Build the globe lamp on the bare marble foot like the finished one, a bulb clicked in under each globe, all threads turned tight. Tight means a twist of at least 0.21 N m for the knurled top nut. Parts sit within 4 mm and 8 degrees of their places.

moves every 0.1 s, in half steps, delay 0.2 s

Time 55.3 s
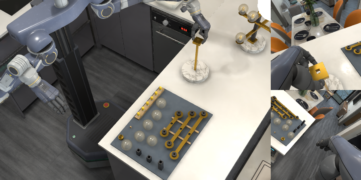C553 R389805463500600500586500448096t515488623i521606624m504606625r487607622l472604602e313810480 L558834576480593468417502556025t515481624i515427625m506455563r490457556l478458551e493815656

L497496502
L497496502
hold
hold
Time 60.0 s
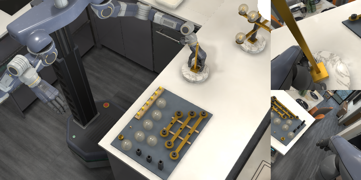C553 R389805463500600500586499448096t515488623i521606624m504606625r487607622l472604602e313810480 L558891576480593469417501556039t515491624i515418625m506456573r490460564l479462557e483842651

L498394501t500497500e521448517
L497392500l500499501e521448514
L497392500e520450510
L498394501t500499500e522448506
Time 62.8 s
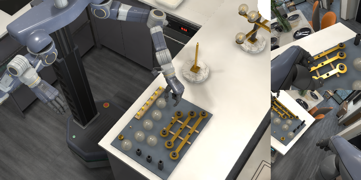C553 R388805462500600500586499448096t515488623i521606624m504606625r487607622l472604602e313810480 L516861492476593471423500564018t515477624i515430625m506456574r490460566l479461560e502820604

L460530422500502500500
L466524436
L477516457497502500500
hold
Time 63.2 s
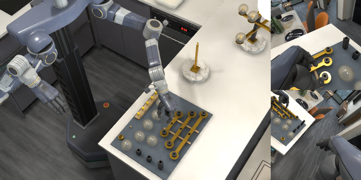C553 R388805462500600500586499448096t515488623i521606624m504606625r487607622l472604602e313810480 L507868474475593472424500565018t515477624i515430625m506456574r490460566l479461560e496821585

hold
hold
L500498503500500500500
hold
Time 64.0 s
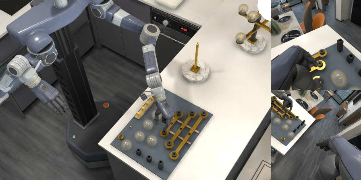C553 R388805462500600500586499448096t515488623i521606624m504606625r487607622l472604602e313810480 L504870468475593472425500566018t515477624i515430625m506456574r490460566l479461560e493822579

B531469500
L499506488 B537462500
B540460500
B540460500
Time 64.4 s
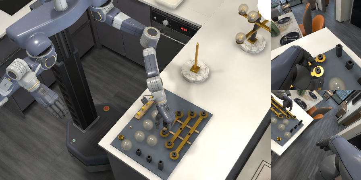C553 R390804450500600499586499448096t515488623i521606624m504606625r487607622l472604602e315810463 L505870455475592471425501566018t515477624i515430625m506456574r490460566l479461560e495822562

B536464500
B528471500
B518482500
B508492500
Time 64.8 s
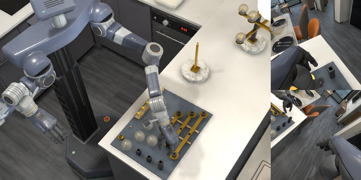C553 R392805425500600500586500448096t515488623i521606624m504606625r487607622l472604602e316810445 L507871431475593472425500566018t515477624i515430625m506456574r490460566l479461560e496822544

hold
hold
hold
hold
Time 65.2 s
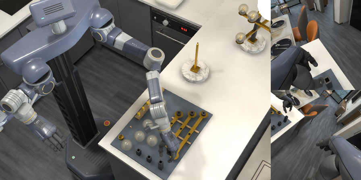C553 R392804420500600500586499448096t515488623i521606624m504606625r487607622l472604602e316810438 L507870426475593471425500566018t515477624i515430625m506456574r490460566l479461560e497822538

hold
hold
hold
hold
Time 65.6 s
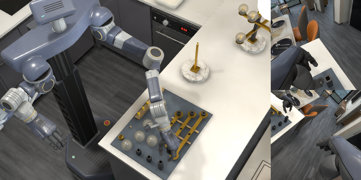C553 R392805420500600500586500448096t515488623i521606624m504606625r487607622l472604602e317810438 L507871425475593472425500566018t515477624i515430625m506456574r490460566l479461560e497822537

hold
L486514501500494500500
L473532498500488500500
L470538498500490500500
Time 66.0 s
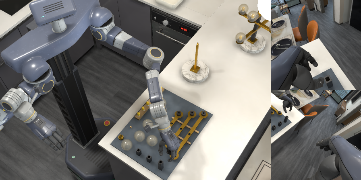C553 R392804420500600500586499448096t515488623i521606624m504606625r487607622l472604602e317810438 L507870425476593471424500566018t515477624i515430625m506456574r490460566l479461560e497822537

L480532500500492500500
L488518501
L497504502500498500500
L501498504
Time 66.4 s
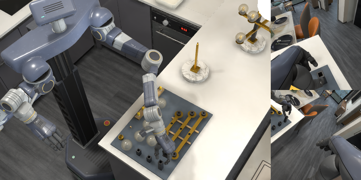C553 R392805420501600500586499448096t515488623i521606624m504606625r487607622l472604602e317810438 L502878424477593470420500560018t515477624i515430625m506456574r490460566l479461560e495825536

hold
L500500503
L501514504
L499526506
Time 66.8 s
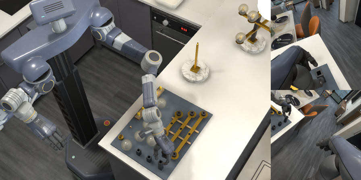C553 R392805420500600500586499448096t515488623i521606624m504606625r487607622l472604602e317810438 L502878424478593470420500560018t515477624i515430625m506456574r490460566l479461560e494826535

L499528506
L500522503
L500510503
hold
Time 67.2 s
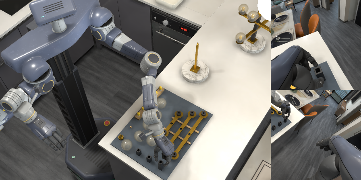C553 R392805420500600500586499448096t515488623i521606624m504606625r487607622l472604602e317810438 L502884425478593470420500560018t515477624i515430625m506456574r490460566l479461560e493828535

hold
Lt500496500i500503500
Lt500495500i500504500
Li500504500
Lt500496500i500504500
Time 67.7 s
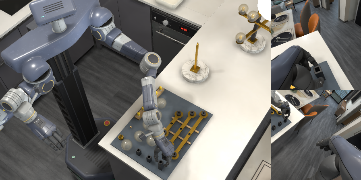C553 R392805420500600500586499448096t515488623i521606624m504606625r487607622l472604602e317810438 L502885425478593470420500560017t515476624i515430625m506456574r490460566l479461560e493829535

Li500504500
Lt500497500i500505500
Lt499497500i500505500
Lt500501500i500501500
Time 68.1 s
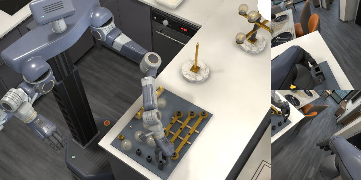C553 R392805420500600500586499448096t515488623i521606624m504606625r487607622l472604602e317810438 L502885425478593470420500560009t515470624i515435625m506457574r490460566l479461560e493829535

Lt500495498i501506498m500500499r500500499l500500499
L500500503t501488496i502512496m500500497r500500497l501500497
Lt502483495i503516495
Lm500500497r500500497l501499497
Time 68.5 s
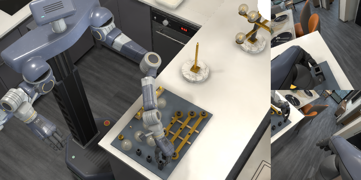C553 R392805420500600500586499448096t515488623i521606624m504606625r487607622l472604602e317810438 L502885425478593470420500560008t515470624i515438625m506457574r490460566l479461560e493829535

Lt502484495m500500497r500500497
Li502515494m500500497r500500497l500500498
Lm500500497r500500497l500500498
hold
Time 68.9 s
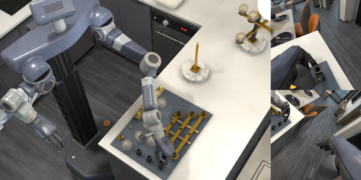C553 R392805420500600500586499448096t515488623i521606624m504606625r487607622l472604602e317810438 L502885425478593470420500560006t515469624i516439625m506456570r490460562l479460556e493829535

Lm500500497r500499497l500499498
hold
Lm500500497r500499498l500499498
L501498504
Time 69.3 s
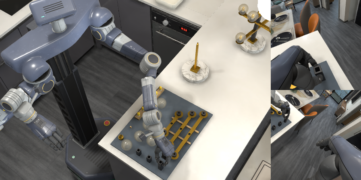C553 R392805420500600500586499448096t515488623i521606624m504606625r487607622l472604602e317810438 L502885425478593470420500560006t515468624i516439625m507456566r490460559l479460553e493829535

hold
Lm500499499r500499499l500499499
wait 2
L500468503t503484495i502515495r499498499e509480498
L502436506e517466502
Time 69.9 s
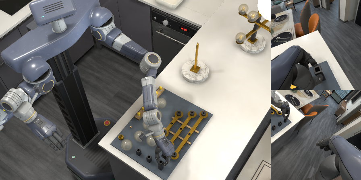C553 R392805420500600500586499448096t515488623i521606624m504606625r487607622l472604602e317810438 L502885425478593470420500560006t515468624i516439625m507455563r490458556l478458551e493829535

L507420520e523466517
L513422540e528472534
L523436566e535482559
L531452587e535492579
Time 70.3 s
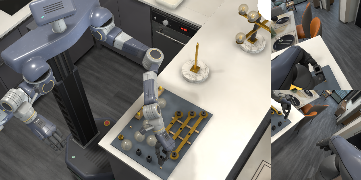C553 R392805420500600500586499448096t515488623i521606624m504606625r487607622l472604602e317810438 L503872427478593470420500560006t516468624i516439625m507455563r490457556l478458551e497824537

L536462599500500500500e531496587
L536462599e526494589
L534464597500498500500e519494587
L534462597e513492589
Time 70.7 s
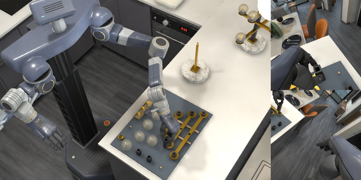C553 R392805420500600500586499448096t515488623i521606624m504606625r487607622l472604602e317810438 L510862445478593470419501559006t516468624i516439625m507455563r490457556l478458551e504821554

L534462597e507490588
L536462599501500502500e500492586
L537462598e495490585
L536462596e489492581
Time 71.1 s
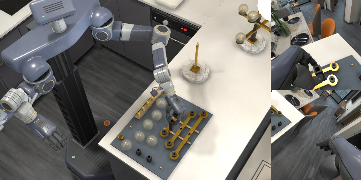C553 R392805420500600500586499448096t515488623i521606624m504606625r487607622l472604602e317810438 L518854466479593469419501558006t516468624i516439625m507455563r490457556l478458551e507819574

L534462597e485490579
L534462597e482488575
L534462597500498500500e478488570
L535462594e474492565
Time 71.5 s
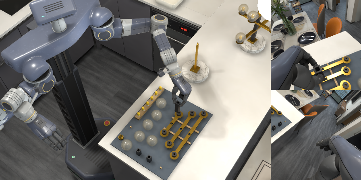C553 R392805420500600500586499448096t515488623i521606624m504606625r487607622l472604602e317810438 L527845487478593469419500558006t516468624i516439625m507455563r490457556l478458551e505818592

L533462596e472494559
L534462597e471494555
L536462596e472492549
L535462594e473490544
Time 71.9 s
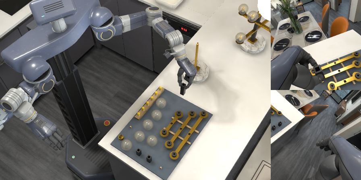C553 R392805420500600500586499448096t515488623i521606624m504606625r487607622l472604602e317810438 L535837507479593469418501557006t516468624i516439625m507455563r490457556l478458551e500816608

L533464596e472490542
L534464597501498502500
L534462597
L533462596
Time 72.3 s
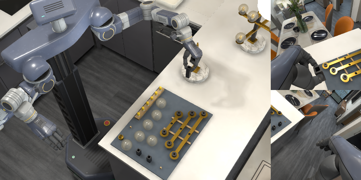C553 R392805420500600500586499448096t515488623i521606624m504606625r487607622l472604602e317810438 L543830528479593469418501557006t516468624i516439625m507455563r490457556l478458551e493814618

L533462596e481480525
L535462594
L533462596500498500500
L532462594
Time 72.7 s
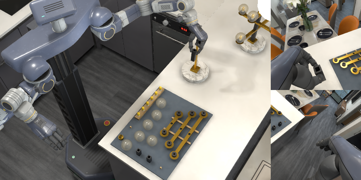C553 R392805420500600500586499448096t515488623i521606624m504606625r487607622l472604602e317810438 L551821549479593469418500557006t516468624i516439625m507455563r490457556l478458551e489811624

L534466593e499468506
L530474585
L520496563
L511516534
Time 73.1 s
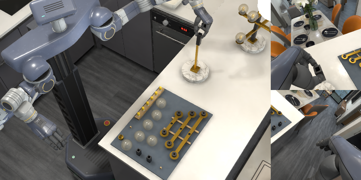C553 R392805420500600500586499448096t515488623i521606624m504606625r487607622l472604602e317810438 L559814569479592469417500556006t516468624i516439625m507455563r490457556l478458551e487806627

L503516513
L498506504
hold
hold
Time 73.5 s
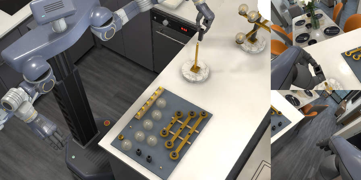C553 R393804420500600500586500448096t515488623i521606624m504606625r487607622l472604602e317810438 L561816576479592469417500556006t516468624i516439625m507455563r490457556l478458551e487806627

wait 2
L497498500
L496498498
hold
L497498500
hold
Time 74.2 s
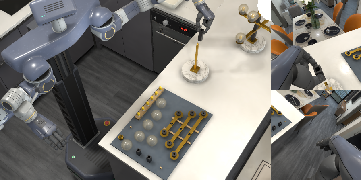C553 R392804420500600500586500448096t515488623i521606624m504606625r487607622l472604602e317810438 L561816575479593469417500556006t516468624i516439625m507455563r490457556l478458551e487806627

hold
L488508504500500497500
L478520507499500496500
L480524507
L489520506499502498500
